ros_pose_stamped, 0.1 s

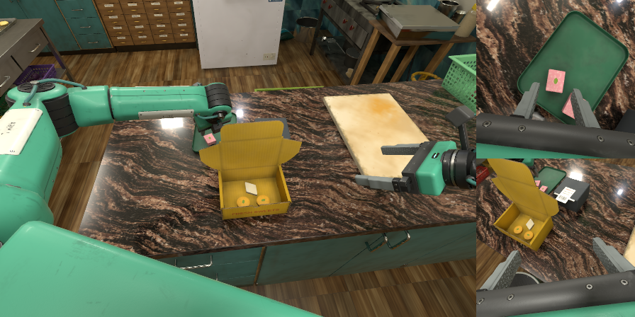R 506 -177 1174, 37 67 -64, 87 -50 -1, 110. L 665 287 1005, 32 31 -89, 70 -72 0, 49. Base. Head 17 51. Camera 128 22 1571, 60 18 -78, 29 -96 0
right_pose: {position: {x: 0.5060, y: -0.1771, z: 1.1742}, orientation: {x: -0.785, y: -0.452, z: -0.363, w: 0.217}}
right_gripper: {position: 0.1100}
left_pose: {position: {x: 0.6653, y: 0.2866, z: 1.0055}, orientation: {x: -0.901, y: -0.367, z: -0.214, w: 0.087}}
left_gripper: {position: 0.0485}
base: {forward: 0.0000, left: 0.0000, turn_left: 0.000}
head: {pan: 0.291, tilt: 0.887}

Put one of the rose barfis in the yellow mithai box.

right_pose: {position: {x: 0.5063, y: -0.1772, z: 1.1742}, orientation: {x: -0.785, y: -0.452, z: -0.363, w: 0.216}}
left_pose: {position: {x: 0.6679, y: 0.2886, z: 0.9975}, orientation: {x: -0.901, y: -0.366, z: -0.215, w: 0.087}}
